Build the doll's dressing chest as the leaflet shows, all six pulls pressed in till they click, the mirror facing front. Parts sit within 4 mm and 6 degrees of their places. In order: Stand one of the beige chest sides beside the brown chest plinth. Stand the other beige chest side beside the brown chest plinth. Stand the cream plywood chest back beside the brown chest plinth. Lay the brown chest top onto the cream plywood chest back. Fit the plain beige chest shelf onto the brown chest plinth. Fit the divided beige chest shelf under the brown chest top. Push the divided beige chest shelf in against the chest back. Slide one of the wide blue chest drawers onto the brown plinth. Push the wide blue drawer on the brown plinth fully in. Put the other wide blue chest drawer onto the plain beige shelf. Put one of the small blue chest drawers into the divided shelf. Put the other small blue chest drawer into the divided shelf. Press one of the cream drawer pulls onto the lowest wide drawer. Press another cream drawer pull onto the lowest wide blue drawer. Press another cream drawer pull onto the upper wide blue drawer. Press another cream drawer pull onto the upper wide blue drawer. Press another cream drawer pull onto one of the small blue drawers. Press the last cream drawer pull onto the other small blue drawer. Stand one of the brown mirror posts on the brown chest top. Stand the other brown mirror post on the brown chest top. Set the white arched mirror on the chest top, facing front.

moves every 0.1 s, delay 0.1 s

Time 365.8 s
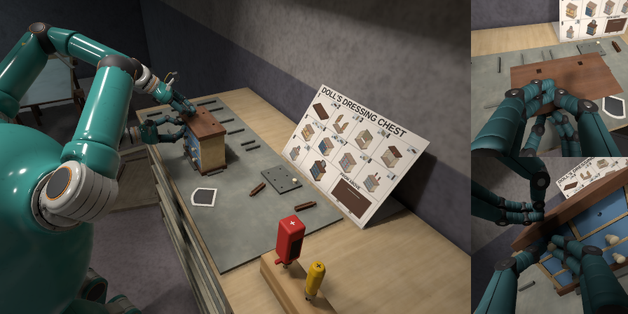C537 R454637479591505542534551421008t500487645i512512646m488512646e429569431 L464624482571569514519500402000t500503643i512499645m488501644e353564493

Rt500492500i500509500m500509500
Rt500493500i500510500m500510500
Rt500494500i500506500m500507500
hold
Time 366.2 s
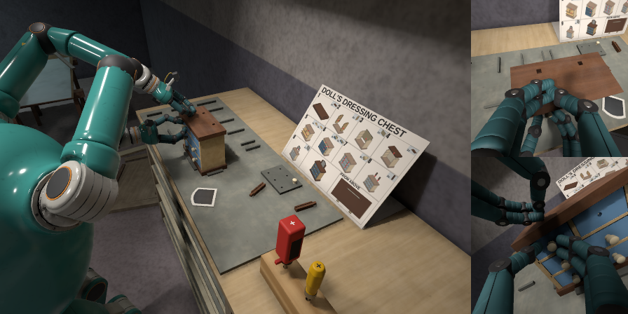C537 R454637479591505542534551421024t500480645i512521646m488521646e429569431 L464624482571569514519500402000t500503643i512499645m488501644e353564493

Rm500500501
R496500498
R490500495m500500501
R488500487501501503500t500501500i500499500m500499500
R490500478504502508500t500505499i500496499m500496499
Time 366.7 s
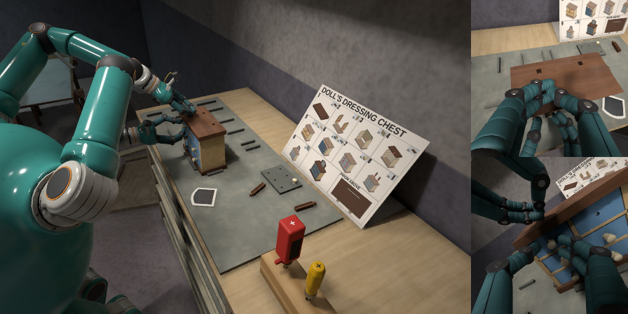C537 R452637477591505542534551421026t500478645i512521646m488521647e428569431 L464624482571569514519500402000t500503643i512499645m488501644e353564493

R499500467508503515500t500501500i500499500m500498499
R510500456512505521500t500504499i500497499m500496499
R519500448514506527500t500498501i500501501m500501500
R523501443516507531500e556471471
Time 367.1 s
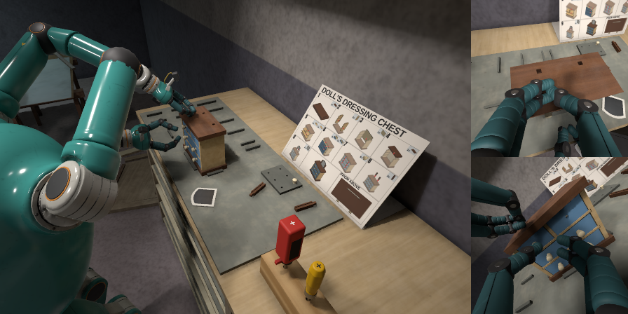C537 R453637461589522539515567428020t500481644i512519646m488518646e441560425 L464624482571569514519500402000t500503643i512499645m488501644e353564493

R529501447517509532500
R535502455516511531500e566475451
R537504468512512527500e530460447
R534503482509511522500e498455453
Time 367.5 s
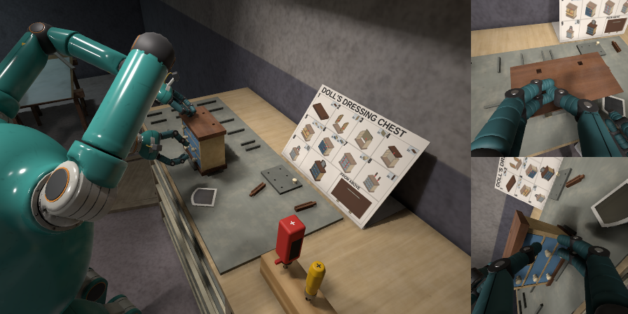C537 R465639441577551538473580447024t500479646i512520647m488520646e463546406 L464624482571569514519500402000t500503643i512499645m488502644e353564493

R530501492507510518500e506470459
R531503494506509517500e530490458
R540505496506511519500e547503449
R550505499507515522500e558516438
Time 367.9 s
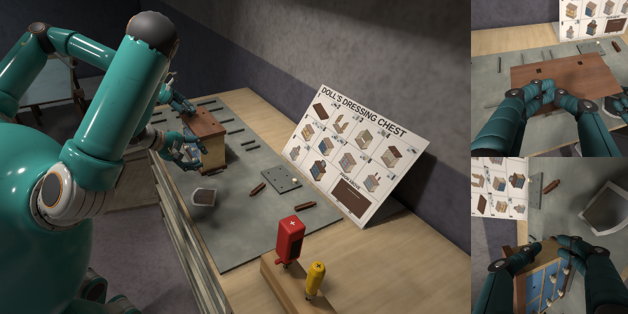C537 R479641436566567534445574462024t500479646i512520647m488520646e473539386 L464624482571569514519500402000t500503643i512499645m488502644e353564493

R556505501507518524500e563532432
R561507500506520525500e559547434
R564508500505522526500e547552445
R567508500503524526500e534551464
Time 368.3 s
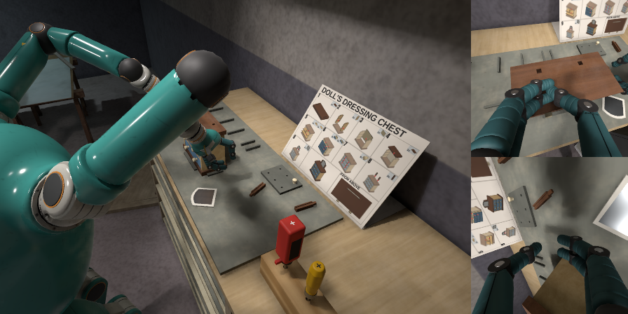C537 R502643437546585525414550488024t500479646i512520647m488520646e497557360 L464624482571569514519500402000t500503643i512499645m488502644e353564493

R567507500501525525500e523542484
R561507500500524522500e515532501
R555506500499522519500e511527514
R549507500497520516500
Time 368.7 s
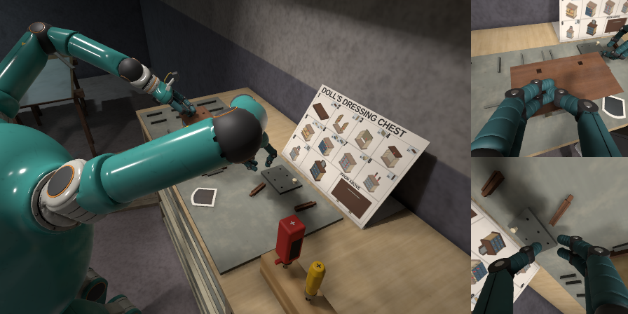C537 R528647437520597515404516522024t500479646i512520647m488520646e504572358 L464624482571569514519500402000t500503643i512499645m488502644e353564493

R543506500497518514500
R539504501497516512500
R535506501497515511500
R531510501497513510500
